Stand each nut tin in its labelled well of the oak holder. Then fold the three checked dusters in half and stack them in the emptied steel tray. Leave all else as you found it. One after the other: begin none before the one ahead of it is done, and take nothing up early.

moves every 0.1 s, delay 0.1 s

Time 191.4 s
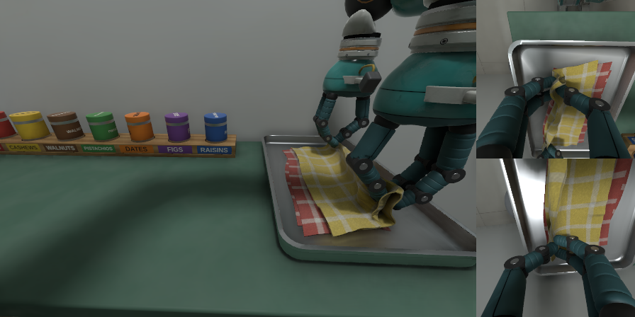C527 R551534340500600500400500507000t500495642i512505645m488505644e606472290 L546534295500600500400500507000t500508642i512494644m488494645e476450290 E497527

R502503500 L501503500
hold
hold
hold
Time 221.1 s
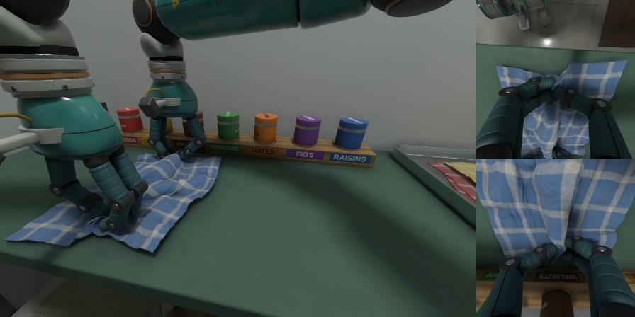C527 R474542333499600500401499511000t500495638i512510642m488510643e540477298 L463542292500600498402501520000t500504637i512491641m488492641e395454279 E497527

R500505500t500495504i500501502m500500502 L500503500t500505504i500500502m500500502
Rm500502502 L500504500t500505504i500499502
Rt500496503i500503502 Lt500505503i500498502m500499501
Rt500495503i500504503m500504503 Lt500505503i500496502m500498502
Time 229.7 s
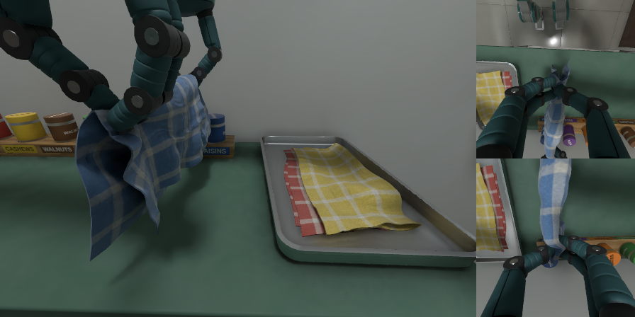C527 R481505327500600500400500499000t500494642i512507644m488507644e551458304 L481505282500600500400500501000t500506642i512494644m488495644e407431282 E497527

hold
hold
hold
hold
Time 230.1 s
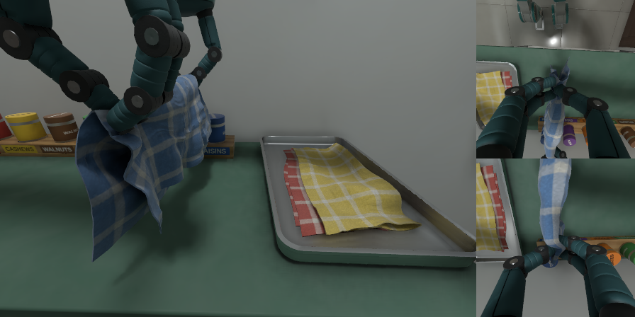C527 R481505327500600500400500499000t500494642i512507644m488507644e551458304 L481505282500600500400500502000t500506642i512494644m488495644e407431282 E497527

hold
hold
hold
hold
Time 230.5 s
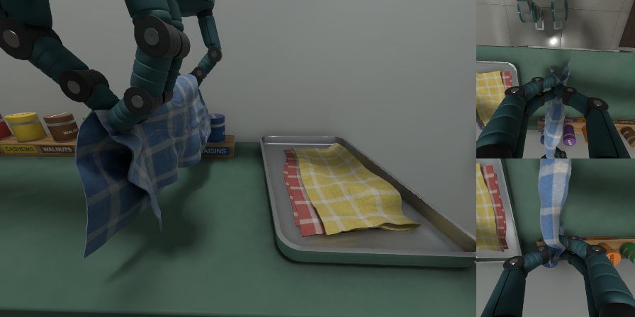C527 R481505327500600500400500499000t500494642i512507644m488507644e551458304 L481505282500600500400500502000t500506642i512494644m488495644e407431282 E497527

hold
hold
hold
hold
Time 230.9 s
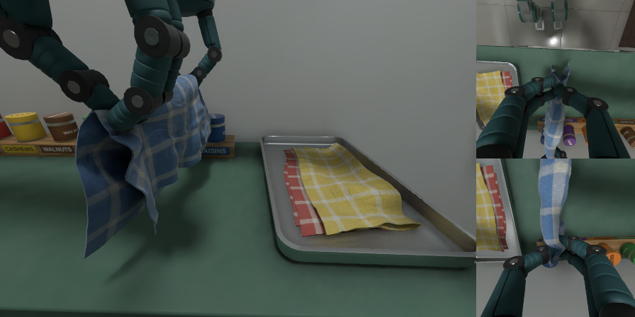C527 R481505327500600500400500499000t500494642i512507644m488507644e551458304 L481505282500600500400500502000t500506642i512494644m488495644e407431282 E497527

hold
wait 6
R503500500 L503500500
R507501500500501500500 L507501501500501500500
R513501501500502500500 L512501501
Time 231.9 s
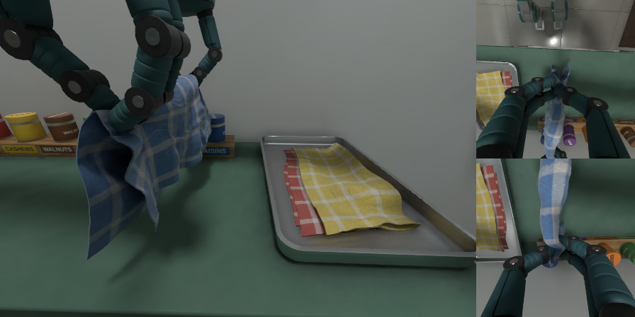C527 R482505327500600500400500499000t500494642i512507644m488507644e553459304 L482505282500600500400500502000t500506642i512494644m488495644e409431283 E497527

R516502502500502500500 L516502501500501500500
R518502501500502500500 L518502502500502500500
R519502501500503500500 L518503502500502500500
R519502503500503500500 L518503504500502500500
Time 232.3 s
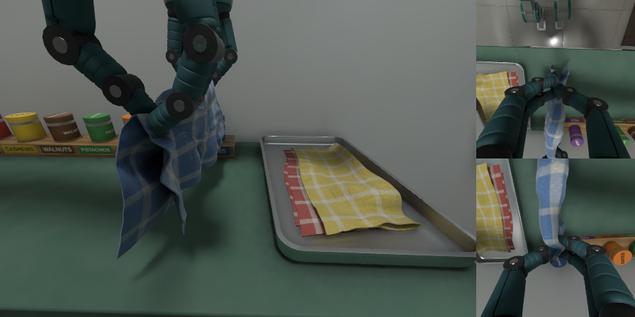C527 R489505327500600500400500502000t500494642i512507644m488507644e560459305 L489506282500600500400500504000t500506642i512494644m488495644e416432287 E497527

R519504504500503500500 L517504505
R518505505 L516505506500501500500
R516505506500501500500 L515506508
R515506508 L513507509
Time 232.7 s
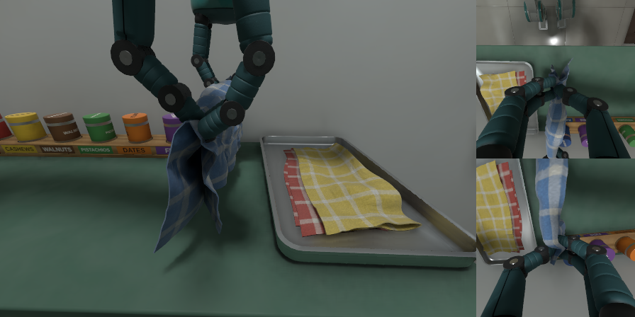C527 R497507329500600500400500506000t500494642i512507644m488507644e567461304 L496508285500600500400500506000t500506642i512494644m488495644e424434290 E497527

R514507509 L512507511e512503504
R514507511 L512507512e511504504
R513508512 L512507512e513506504
R513508512 L512507511e511506504
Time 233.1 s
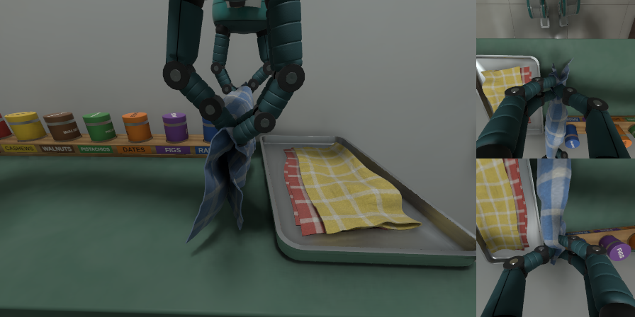C527 R504510334500600500400500506000t500494642i512507644m488507644e572462304 L502511290500600500400500506000t500506642i512494644m488495644e429436292 E497527

R514508511 L513507511e513504503
R515508510 L514507509
R515504509 L516504507
R516507506 L516505505
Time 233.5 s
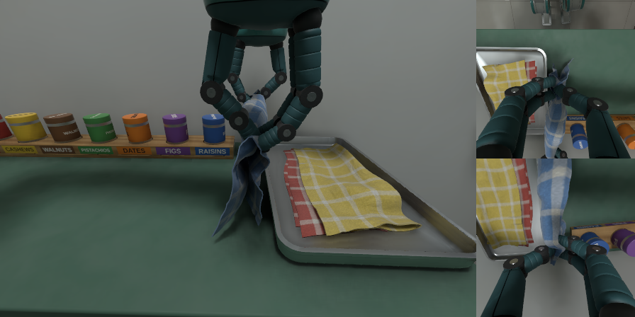C527 R511516340500600500400500507000t500494642i512507644m488507644e576466304 L508516295500600500400500507000t500506642i512494644m488495644e436441295 E497527

R517504505 L517503504
R517503503 L518501502
R519502502 L518501501
R519502501 L519501500
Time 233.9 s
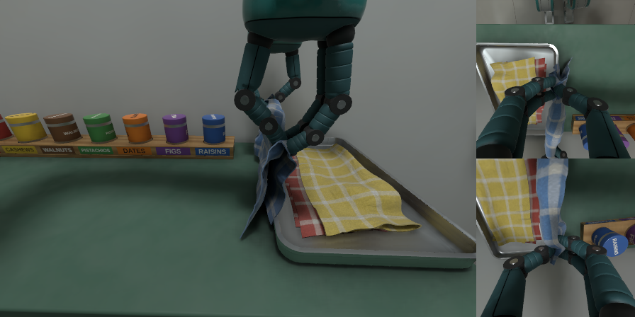C527 R518518341500600500400500507000t500494642i512507644m488507644e582467302 L515517297500600500400500507000t500506642i512494644m488495644e443443296 E497527

R519502500 L519501500
R519502500 L519501500
R519502500 L519503500
R519503500 L518504500
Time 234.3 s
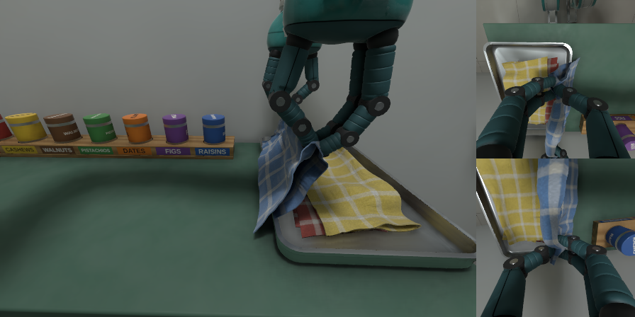C527 R527519342500600500400500507000t500494642i512507644m488507644e589467300 L524518297500600500400500507000t500506642i512494644m488495644e451444296 E497527

R519505500 L518505500e518501498
R519506500 L518506500
R519507500 L517507500
R518507500 L516507500
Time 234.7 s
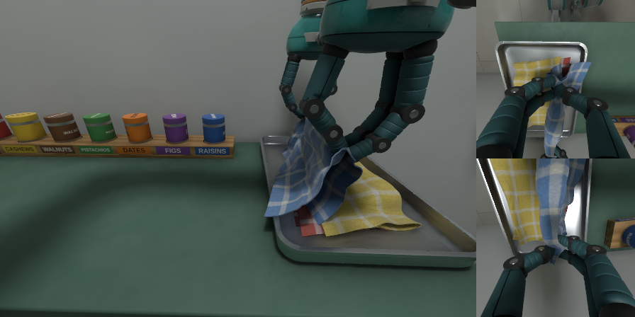C527 R534518341500600500400500506000t500494642i512507644m488507644e595466297 L531518296500600500400500506000t500506642i512494644m488495644e459443294 E497527

R517509500 L516509499
R516510500 L515511500
R515511500 L514513500
R514513499 L512514500
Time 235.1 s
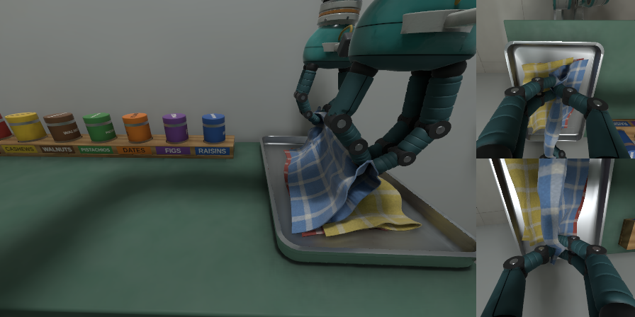C527 R541522341500600500400500506000t500494642i512507644m488507644e600468294 L538522296500600500400500506000t500506642i512494644m488495644e466447293 E497527

R513514499 L511515500
R513516500 L511516500
R511516500 L510516499
R509515500 L508515500
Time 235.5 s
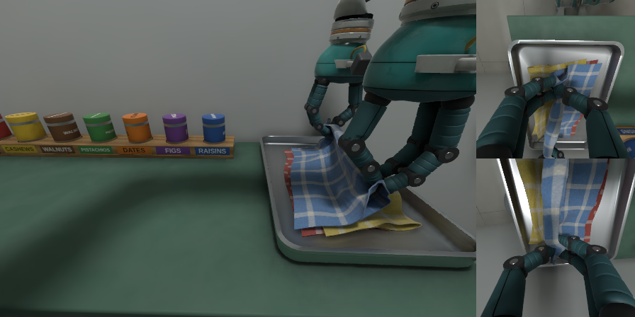C527 R547529341500600500400500506000t500494642i512507644m488507644e604470292 L543529296500600500400500506000t500506642i512494644m488495644e471453292 E497527

R507513500 L506514500
R505511500 L504510500e505503498
R503507500 L502506500
R501503500 L501503500
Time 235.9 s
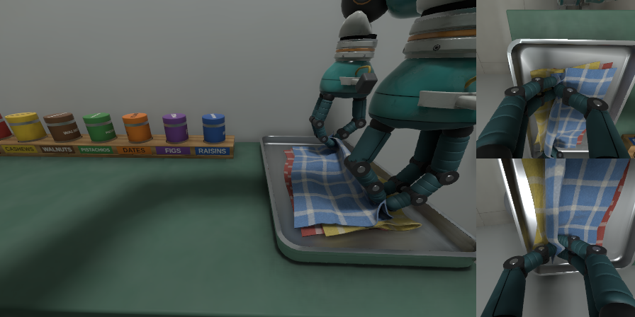C527 R549534341500600500400500506000t500494642i512507644m488507644e605472291 L545534296500600500400500506000t500506642i512494644m488495644e474455291 E497527

hold
hold
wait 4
L499500499
hold
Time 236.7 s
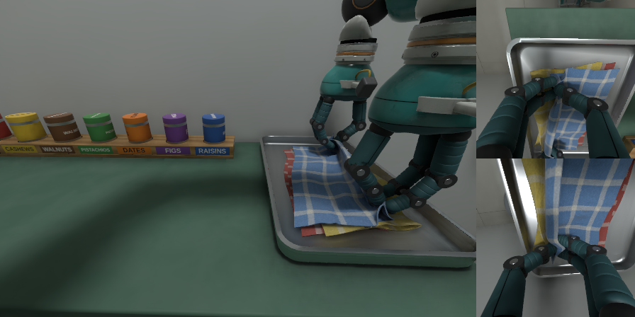C527 R549535341500600500400500506000t500494642i512507644m488507644e605472291 L545535296500600500400500506000t500506642i512494644m488495644e474455291 E497527

L500500500
hold
hold
L502500500
L505500499
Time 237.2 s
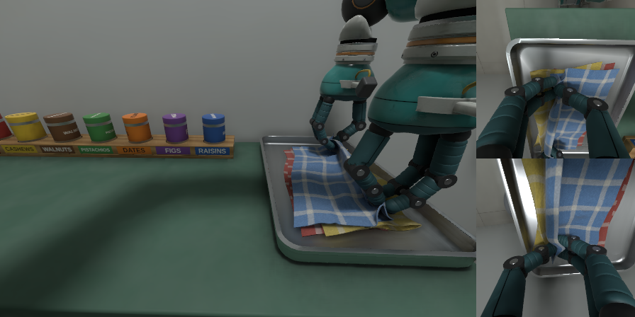C527 R549535341500600500400500506000t500494642i512507644m488507644e605472291 L545535296500600500400500506000t500506642i512494644m488495644e474455291 E497527

R501500500 L507500499
L508499499
R501500500 L508499499
R501500500 L508500500
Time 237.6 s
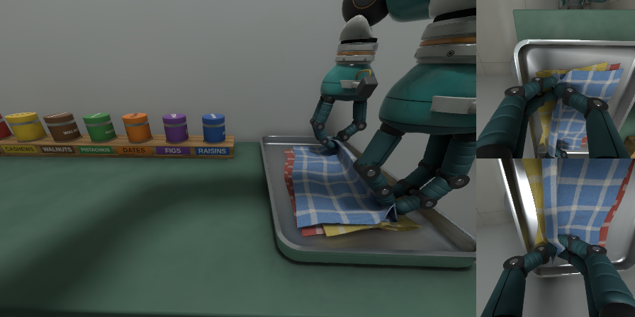C527 R550535341500600500400500506000t500494642i512507644m488507644e605472291 L549535295500600500400500506000t500506642i512494644m488495644e477456290 E497527

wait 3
L500500500
Rt500517490i500486493m500486493 Lt500483490i500514493m500513493
Rt500503497i500498498m500498498 Lt500497497i500502498m500501498
Rt500486503i500512502m500512502 Lt500513503i500487502m500486502
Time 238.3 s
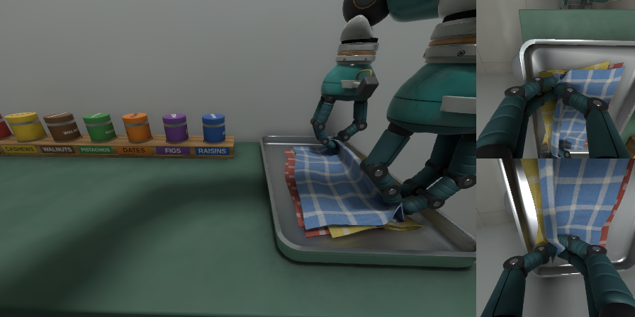C527 R550535341500600500400500506000t500494642i512507644m488508644e605472291 L550535295500600500400500506000t500506642i512493644m488494644e478456289 E497527

Rt500480503i500518502m500517502 Lt500520504i500482503m500481503
Rt500480504i500519503m500518503 Lt500520504i500482503m500481503
Rt500489502i500510501m500510501 Lt500511501i500490501m500490501
Rt500497500m500503500 Lt500503500
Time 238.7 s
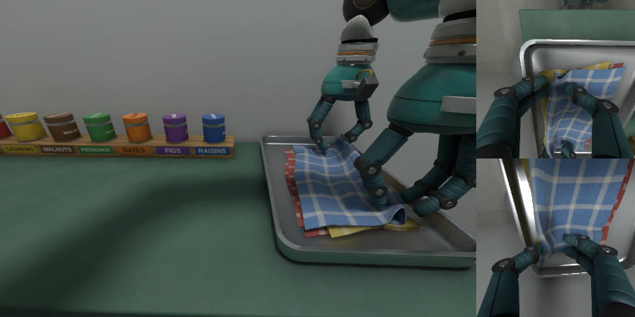C527 R550535341500600500400500506033t500475645i512524647m488525647e605472291 L550535295500600500400500506033t500526645i512476647m488476647e478456289 E497527

Li500499500
R501500500
R502499500 L502499500
R503499500t500500501 L503499500
R504499500 L503499500
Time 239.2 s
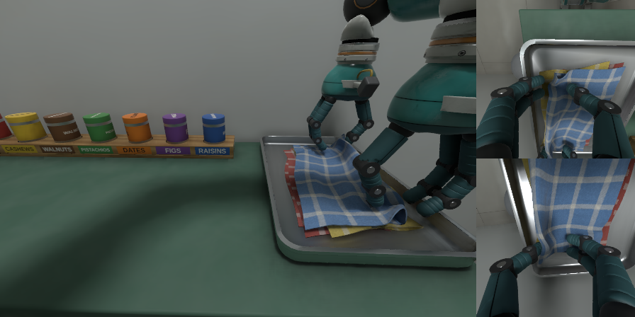C527 R551534341500600500400500506033t500475645i512525647m488525646e606472290 L551534295500600500400500506034t500526645i512475647m488475647e479456289 E497527

R506499500 L503499500
R507498500 L504499500
R507498500 L505498500
R508498500 L505498500
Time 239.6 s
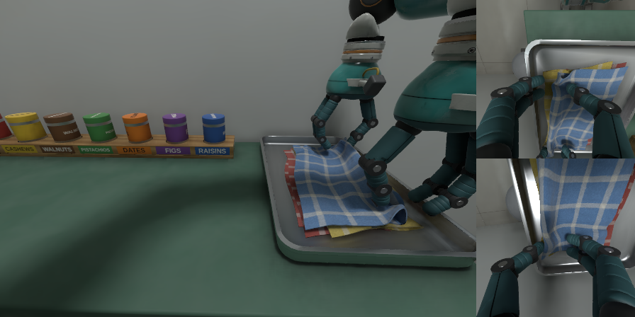C527 R553534341500600500400500506033t500475646i512525647m488525646e608471289 L552534295500600500400500506034t500526645i512475647m488475647e480456288 E497527

R508497500 L504498500
R507497499 L504497500
R507497499 L505495500
R508496500 L505494499
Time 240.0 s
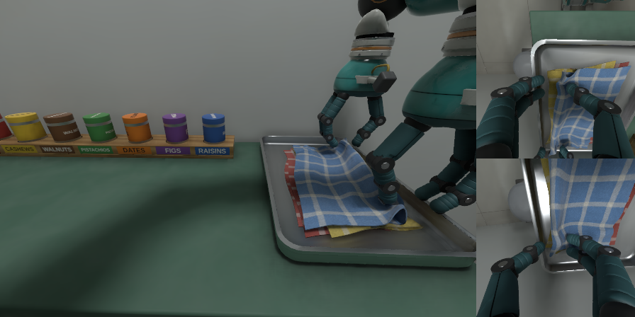C527 R556533341500600500400500506033t500475646i512525647m488525646e610470288 L554533295500600500400500506034t500526645i512475647m488475647e482456287 E497527

R507494500 L504492499
R505490500 L503489500
R502484500 L501485500
R498479500 L499481500
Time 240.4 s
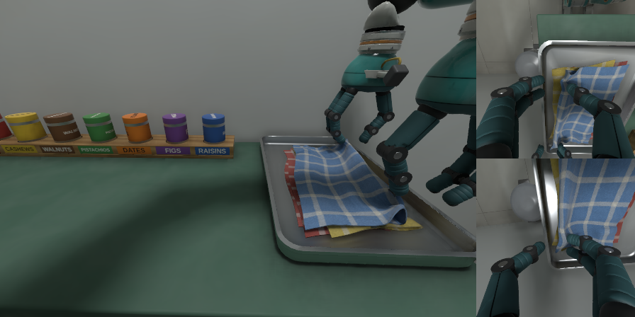C527 R559528341500600500400500506033t500475646i512525647m488525646e611468287 L555528295500600500400500506034t500526645i512475647m488475647e483454287 E497527

R492477500 L495479500e492485502
R487477500 L489478500e488482504
R488483500 L490483500
R494492500 L495492500
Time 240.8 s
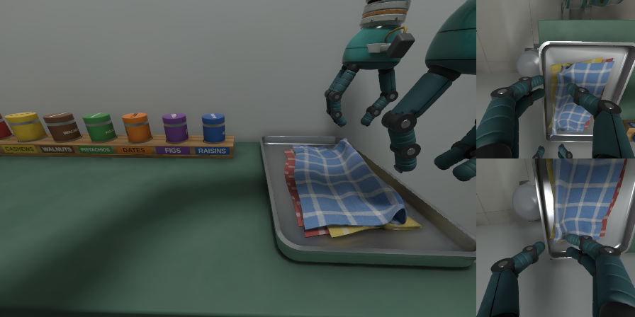C527 R555519341500600500400500506033t500475646i512525647m488525646e609465289 L552519295500600500400500506034t500526645i512475647m488475647e479447288 E497527

R499499500
hold
L500500500
R500498500t500492500i500508500m500508500 L497498500t500509500i500492500m500492500
